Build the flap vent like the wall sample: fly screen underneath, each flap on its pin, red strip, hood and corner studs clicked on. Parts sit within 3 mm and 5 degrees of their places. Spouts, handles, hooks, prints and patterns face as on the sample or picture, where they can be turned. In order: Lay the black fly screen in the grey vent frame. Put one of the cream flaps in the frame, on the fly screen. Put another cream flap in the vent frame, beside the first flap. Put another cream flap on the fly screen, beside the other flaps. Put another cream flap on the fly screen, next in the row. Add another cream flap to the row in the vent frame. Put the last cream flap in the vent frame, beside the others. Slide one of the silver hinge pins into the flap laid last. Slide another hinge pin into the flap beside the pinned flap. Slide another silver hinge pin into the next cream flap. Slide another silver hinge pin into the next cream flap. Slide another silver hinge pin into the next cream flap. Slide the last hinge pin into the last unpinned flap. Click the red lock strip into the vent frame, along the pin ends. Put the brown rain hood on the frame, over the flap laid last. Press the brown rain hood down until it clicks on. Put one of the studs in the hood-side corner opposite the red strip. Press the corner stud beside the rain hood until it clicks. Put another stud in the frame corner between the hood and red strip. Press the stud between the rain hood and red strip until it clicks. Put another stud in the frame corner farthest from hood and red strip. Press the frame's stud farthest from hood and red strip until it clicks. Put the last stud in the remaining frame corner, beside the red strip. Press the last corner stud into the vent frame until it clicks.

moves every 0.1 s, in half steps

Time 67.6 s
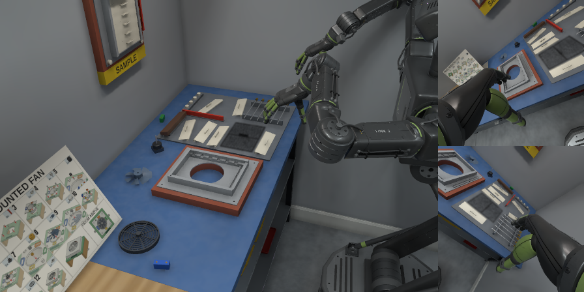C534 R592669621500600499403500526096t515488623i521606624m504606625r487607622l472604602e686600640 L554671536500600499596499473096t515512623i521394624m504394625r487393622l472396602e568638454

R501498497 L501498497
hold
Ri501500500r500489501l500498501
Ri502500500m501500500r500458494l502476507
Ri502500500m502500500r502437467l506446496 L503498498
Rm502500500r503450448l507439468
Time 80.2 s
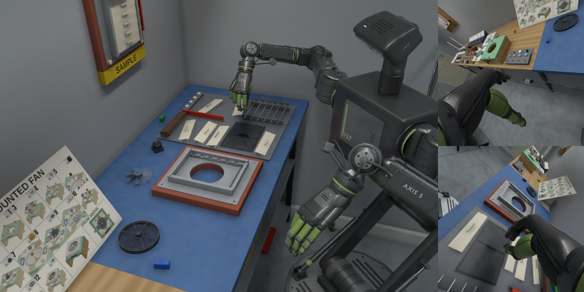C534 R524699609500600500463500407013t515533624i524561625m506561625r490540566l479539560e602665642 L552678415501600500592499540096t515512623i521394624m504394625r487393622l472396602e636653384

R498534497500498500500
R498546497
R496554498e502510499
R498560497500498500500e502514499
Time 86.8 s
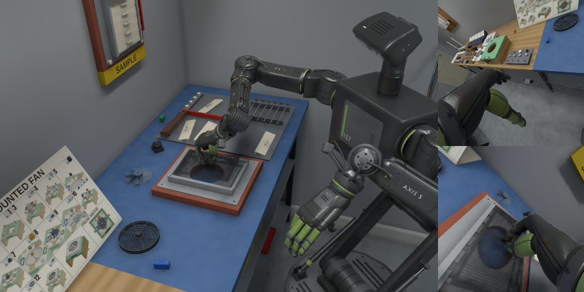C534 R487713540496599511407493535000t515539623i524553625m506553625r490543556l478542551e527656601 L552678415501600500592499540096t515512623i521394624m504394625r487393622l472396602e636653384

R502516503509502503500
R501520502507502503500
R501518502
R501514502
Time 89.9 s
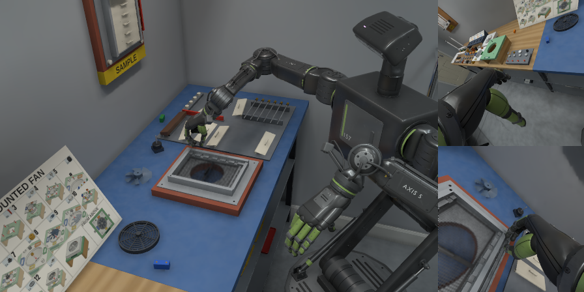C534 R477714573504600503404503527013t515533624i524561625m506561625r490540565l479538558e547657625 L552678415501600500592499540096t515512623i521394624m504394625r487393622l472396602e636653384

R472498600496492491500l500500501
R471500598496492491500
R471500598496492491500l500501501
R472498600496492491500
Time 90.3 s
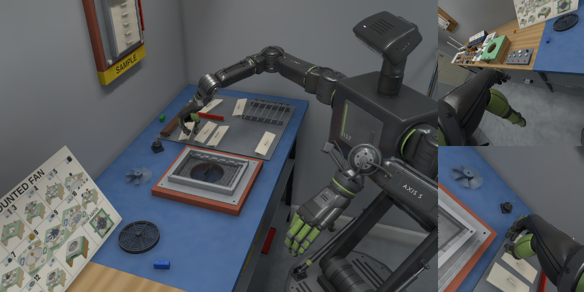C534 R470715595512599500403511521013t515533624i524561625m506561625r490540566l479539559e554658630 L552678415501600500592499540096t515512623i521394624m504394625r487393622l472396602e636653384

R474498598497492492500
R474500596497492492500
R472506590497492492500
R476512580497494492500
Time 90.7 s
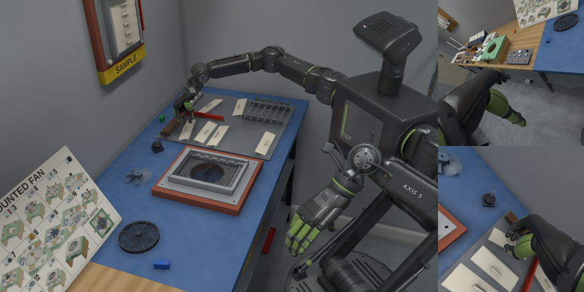C534 R464716616519598498403519515013t515533624i524561625m506561625r490540566l479539559e553658630 L552678415501600500592499540096t515512623i521394624m504394625r487393622l472396602e636653384

R484520556498496494500
R492522532
R499514513
hold
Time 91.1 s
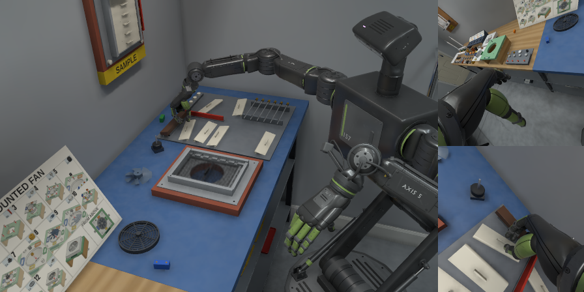C534 R461720624522598497403522513013t515533624i524561625m506561625r490540566l479539559e550659627 L552678415501600500592499540096t515512623i521394624m504394625r487393622l472396602e636653384

hold
hold
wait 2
R503496498
hold
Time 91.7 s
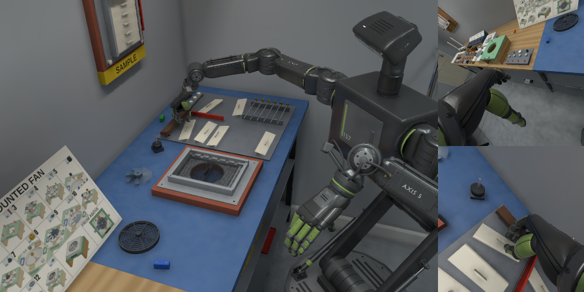C534 R462720624521598497403521513013t515533624i524561625m506561625r490540566l479539559e550659628 L552678415501600500592499540096t515512623i521394624m504394625r487393622l472396602e636653384

hold
hold
R501508497500498500500
R499520498
R499528498e492500495
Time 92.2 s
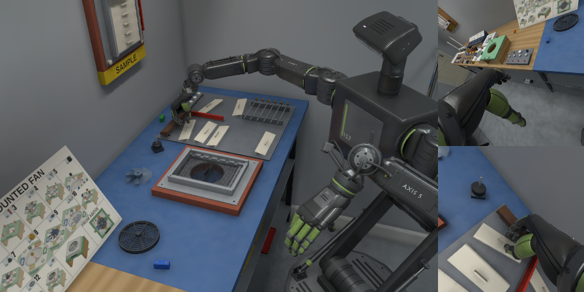C534 R461723624522598497403522512013t515533624i524561625m506561625r490540566l479539559e550659627 L552678415501600500592499540096t515512623i521394624m504394625r487393622l472396602e636653384

R502528499e492498498
R503520498
R504514499
R504508499m500501501
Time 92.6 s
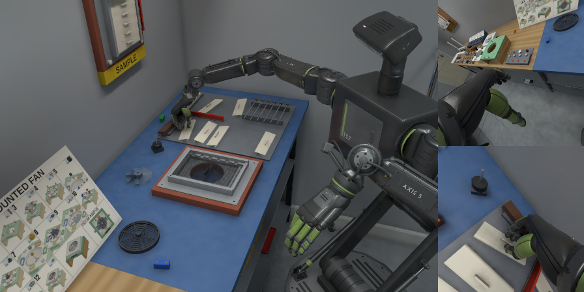C534 R461728624521598497403521512013t515533624i524561625m506560625r490540566l479539559e549659626 L552678415501600500592499540096t515512623i521394624m504394625r487393622l472396602e636653384

R504504499
hold
hold
R503502501499500498500
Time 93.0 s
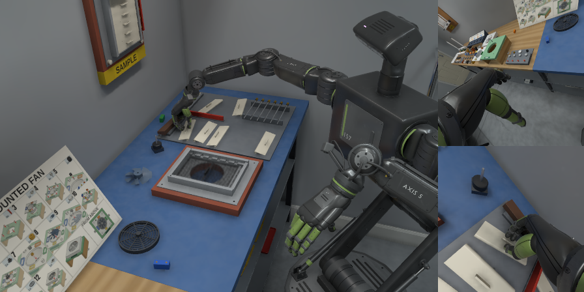C534 R462728624521598497403521512013t515533624i524561625m506561626r490540566l479539559e549659627 L552678415501600500592499540096t515512623i521394624m504394625r487393622l472396602e636653384

Rm501501500
hold
hold
hold
R502498499
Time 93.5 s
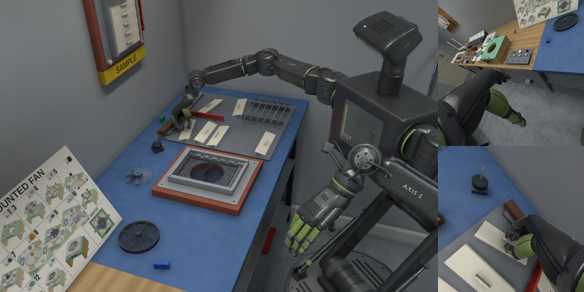C534 R462728624521598497403522512013t515533624i524561625m507562626r490540566l479539559e549659627 L552678415501600500592499540096t515512623i521394624m504394625r487393622l472396602e636653384

hold
Rm499500499
Rt501500500
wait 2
Rm500500501
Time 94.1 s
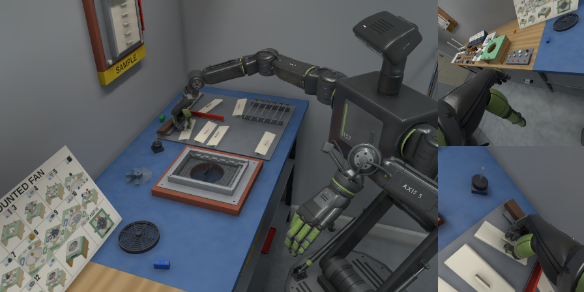C534 R462729624522598497403522512013t515533624i524561625m506562625r490540566l479539559e549659626 L552678415501600500592499540096t515512623i521394624m504394625r487393622l472396602e636653384

R502498499t500505500i499496501m500496501
hold
Rt500505500i500495500m500494500
Rt500505500i500493500m500494500
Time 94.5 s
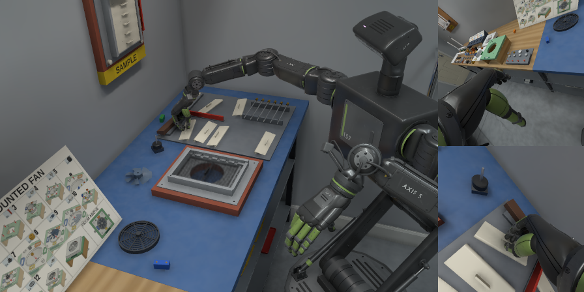C534 R461729624522598497403522512004t515537625i524556626m506556626r490540566l479539559e549659626 L552678415501600500592499540096t515512623i521394624m504394625r487393622l472396602e636653384

Rt500503500i500494500m500494500
Rt500503499i500498499m500499499
Rt501508497i499498498m500498498r500501499l500500499
Rt501514495i498496497m500496497r500500497l501500497
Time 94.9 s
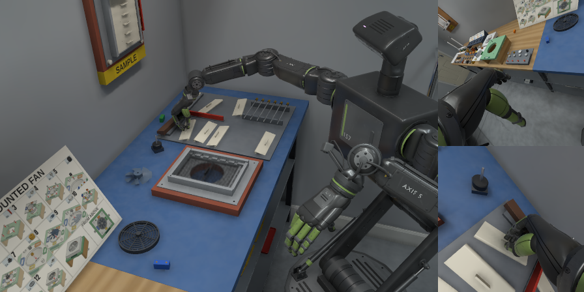C534 R462729624522598497403522512001t515539624i524554625m506554625r490540565l479539559e549659626 L552678415501600500592499540096t515512623i521394624m504394625r487393622l472396602e636653384

R502496499t502515494i498494497m500494496
R502480499t501514495i499493497m499493497r500500497l501501497
R502458496500498500500r500500497l500500498
R511436483501488502500m499493497l500500498
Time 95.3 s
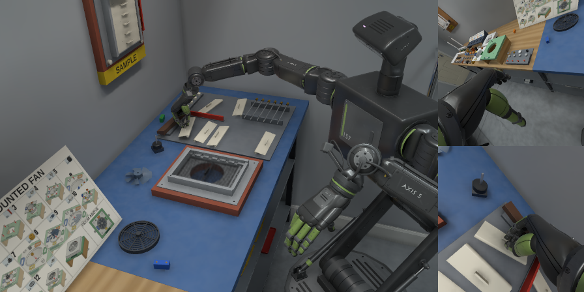C534 R462723623522598497403522511000t515540624i524554625m506554625r491540562l479540555e549659627 L552678415501600500592499540096t515512623i521394624m504394625r487393622l472396602e636653384

R519426466501474504500r500500497l500500498
R529446450499456506500
R535472437500444507500r500500497l500501498
R538488430500440507500
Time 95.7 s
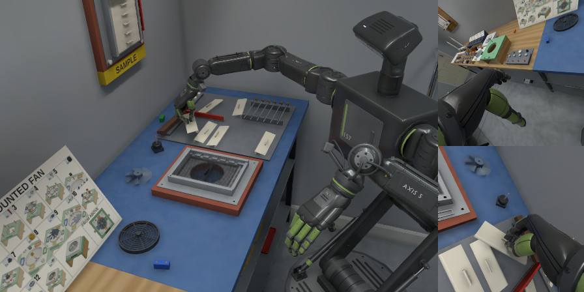C534 R468714612516599505404517477000t515540624i524554625m506554625r491540558l479540553e556658631 L552678415501600500592499540096t515512623i521394624m504394625r487393622l472396602e636653384

R538492430500440507500
R539490432497440507500r499501499l500501498
R541490431496440505500
R541492431496440505500
